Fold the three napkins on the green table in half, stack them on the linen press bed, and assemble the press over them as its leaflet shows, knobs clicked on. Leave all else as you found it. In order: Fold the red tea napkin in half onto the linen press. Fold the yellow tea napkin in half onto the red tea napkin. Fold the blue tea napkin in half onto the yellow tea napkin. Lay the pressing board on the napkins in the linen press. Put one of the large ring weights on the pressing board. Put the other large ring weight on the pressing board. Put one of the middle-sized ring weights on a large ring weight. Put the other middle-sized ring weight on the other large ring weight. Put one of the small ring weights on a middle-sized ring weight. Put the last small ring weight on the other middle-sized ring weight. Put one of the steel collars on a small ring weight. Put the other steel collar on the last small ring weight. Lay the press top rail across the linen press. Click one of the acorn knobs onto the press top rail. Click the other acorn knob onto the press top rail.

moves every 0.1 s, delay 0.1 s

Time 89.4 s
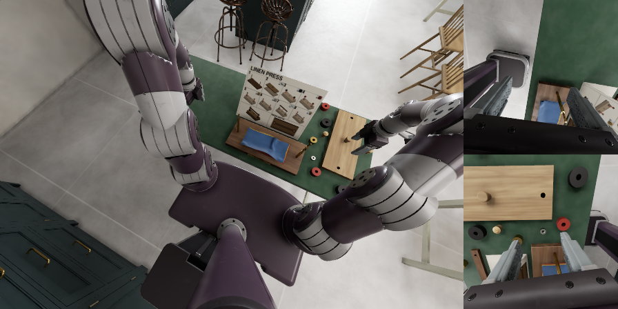C569 R640656321499600500470499404065e600556283 L461641360501600500544499590092e469534311

R510500498 L490498502
hold
R500499499500500499500 L499499499500500501500
hold
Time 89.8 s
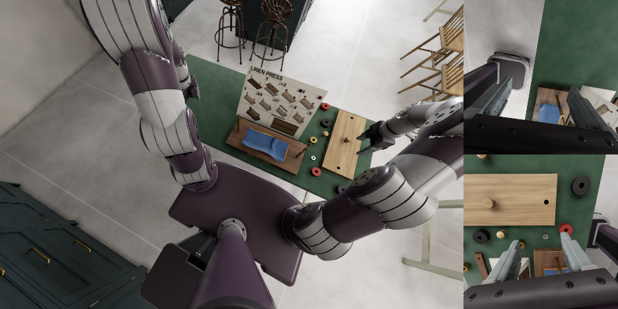C569 R644656321500600500471500404065e603558283 L458640361501600500545500590092e467534312

hold
B503500500
B513500500
B527501500
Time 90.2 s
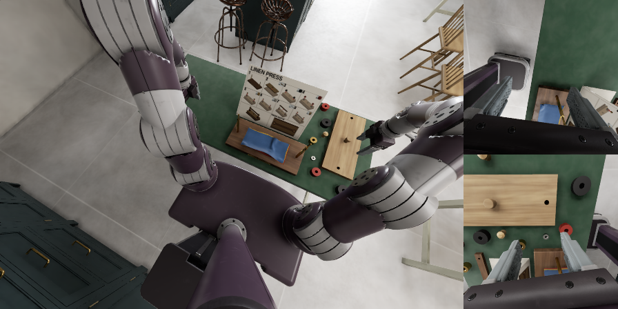C569 R644656321500600500471500404065e603558283 L458640361500600500545500590092e468534312

B540502500
B549502500
B555502500
B555502500
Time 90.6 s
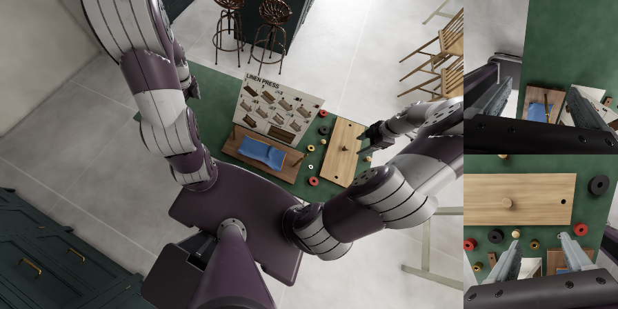C569 R644656321500600500471500404065e602558281 L458640361500600500545500590092e467534310

B548502499
B538501499
B524501500
hold
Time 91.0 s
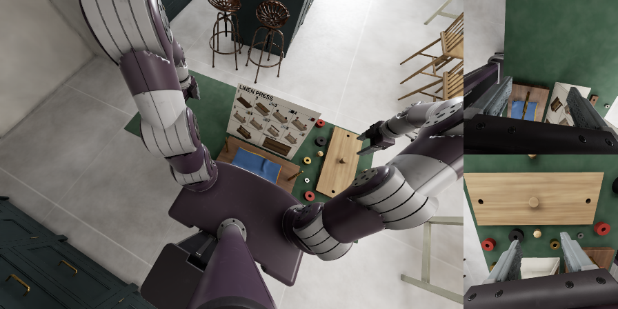C569 R644657319500600500471500404065e601558280 L457640360500600500545500590092e466534308

hold
hold
hold
hold
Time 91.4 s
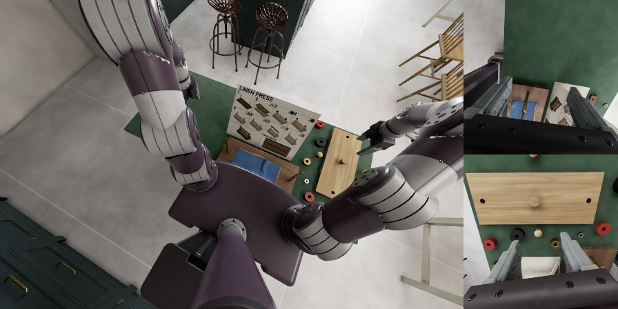C568 R644656321500600501471501404065e603558284 L458640361500600501544499590092e468534312

hold
hold
hold
hold
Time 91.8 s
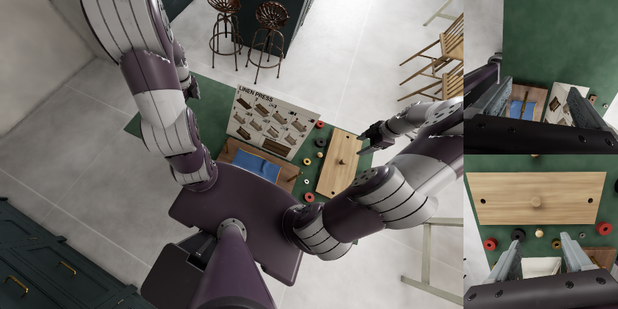C569 R644656320500600500471500404065e603558283 L458640361500600500545500590092e467534311

hold
R503508499
R507517499500500500497
R512526497
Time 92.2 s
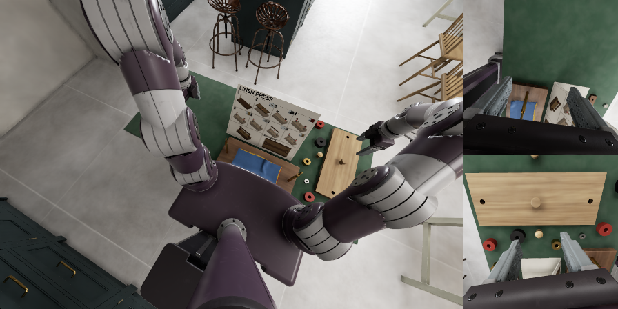C569 R645658321500600500471500404065e604559283 L458640361500600500545500590092e468534312

R515532496
R515536495500500500497
R515537496500500500495
R514536497
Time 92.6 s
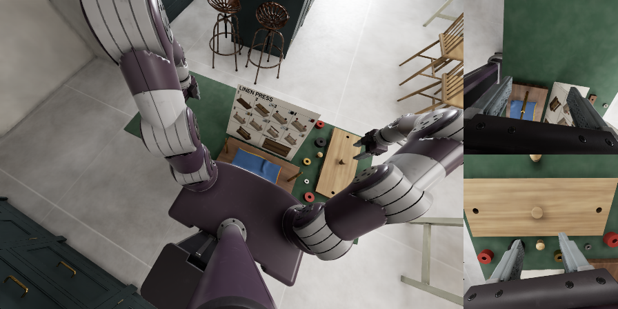C569 R651672319499600499471499404057e610569285 L458640361500600500545500590092e467534312

R512537497
R508538497
R505538498501500499496
R502539499
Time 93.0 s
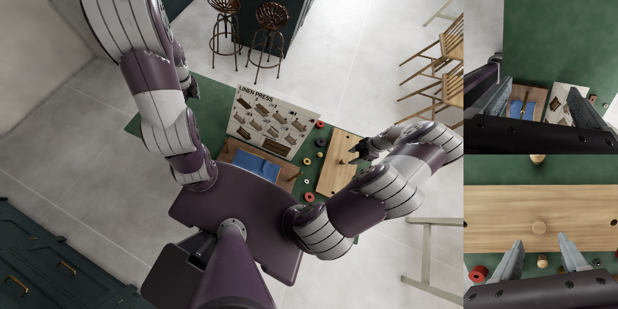C569 R656688318499600499471499404053e616582287 L458640361500600500545500590092e467534312

R501538499
R500531499
R500521499
R499510500
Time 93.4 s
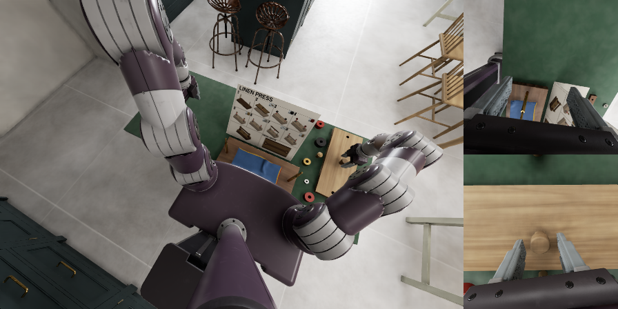C569 R656703318499600500471500404053e618595289 L458640361500600500545500590092e467534312

hold
hold
hold
R500499499500500500460
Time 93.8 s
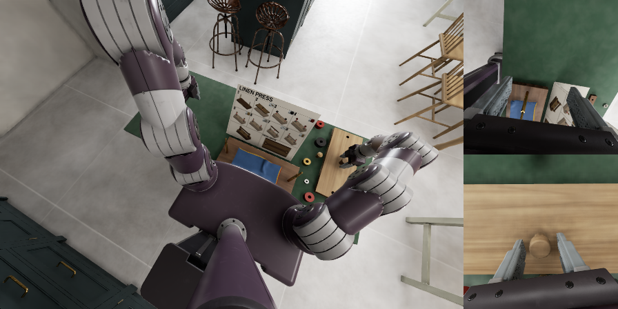C569 R656704318500600500471500404053e618597289 L458640361500600500545500590092e467534312

R500499499500500500460
R499499499500500500460
R499499499500500500490
R499499499500500500490
R499499499500500500490
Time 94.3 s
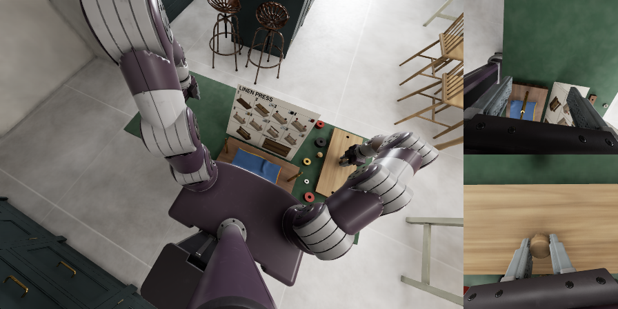C569 R656704318500600500471500404032e618597289 L458640361500600500545500590092e467534312

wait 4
R499493499
R499486498
R499476499
R499469499
